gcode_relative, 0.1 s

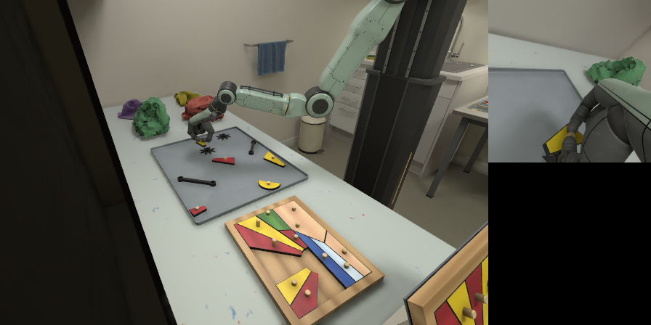R 590 -399 62, 2 -4 -100, 57 -82 5, 0, tips 22 42 128, 25 67 131, 8 54 75, -13 51 68. Base. Camera 940 547 566, -44 -73 -53, -85 52 -2

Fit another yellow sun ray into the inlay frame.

G91 G1 X1.0 Y26.9 Z0.6 A-0.2 B0.0 C5.1 S0.0
